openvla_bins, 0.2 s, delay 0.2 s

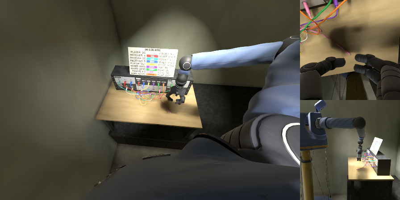R 210 11 872, -2 62 79, 94 28 -20, 22, tips 0 -23 159, 15 22 160, -15 21 160. Head -19 53. Camera 852, 1 -60 -80

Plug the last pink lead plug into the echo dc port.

124 144 141 130 92 80 37 128 128 128 128 128 128 128 128 128 128 128
